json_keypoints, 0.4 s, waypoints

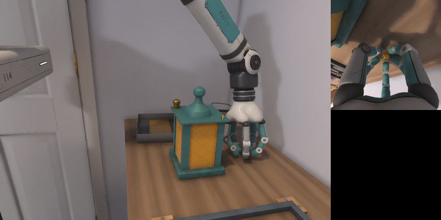R 705 21 22, 3 -21 -98, 99 -13 6, 33, tips 0 -25 147, 23 -7 147, 14 20 147, -14 20 147, -23 -8 147. Base. Camera 369 -463 342, 19 92 -34, 98 -19 1
{"arm": {"points": [700.9, 46.6, 139.5, 678.8, 24.7, 20.7, 731.4, 17.7, 24.0], "thumb": [0.0, -25.1, 146.8], "index": [22.8, -7.5, 146.7], "middle": [14.0, 19.9, 146.8], "ring": [-14.2, 19.7, 146.7], "little": [-23.3, -7.7, 146.5]}, "base": [0.0, 0.0, 0.000]}

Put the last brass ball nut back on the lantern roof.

{"arm": {"points": [701.7, 44.8, 135.1, 679.9, 23.0, 16.2, 732.3, 16.1, 19.6], "thumb": [0.0, -24.1, 146.6], "index": [22.6, -7.1, 146.5], "middle": [14.1, 19.1, 146.9], "ring": [-13.8, 19.0, 146.8], "little": [-22.6, -7.3, 146.7]}}
